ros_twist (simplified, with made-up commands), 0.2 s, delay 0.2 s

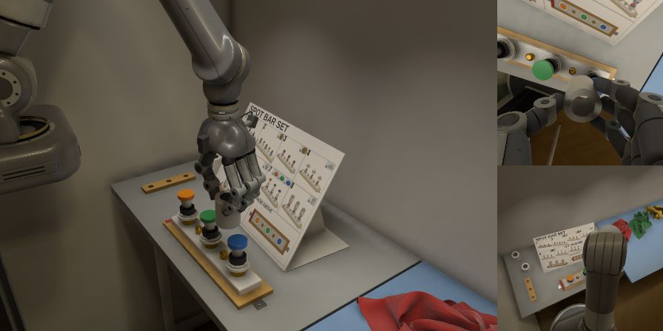R 411 -219 208, 0 1 -100, 35 -94 -1, 48, tips 0 -34 176, 30 26 177, 0 38 179, -30 27 177. Camera 76 -922 664, 43 78 -45, 87 -49 -2

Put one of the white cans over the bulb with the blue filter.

twist: {linear: {x: 0.001, y: -0.029, z: -0.019}, angular: {x: 0.00, y: 0.00, z: 0.00}}
gripper: {position: 0.033}
thumb: {thumb_x: 0.000, thumb_y: 0.000, thumb_z: 0.000}
index: {index_x: 0.000, index_y: 0.000, index_z: 0.000}
middle: {middle_x: 0.000, middle_y: -0.005, middle_z: 0.000}
ring: {ring_x: 0.000, ring_y: 0.000, ring_z: 0.000}
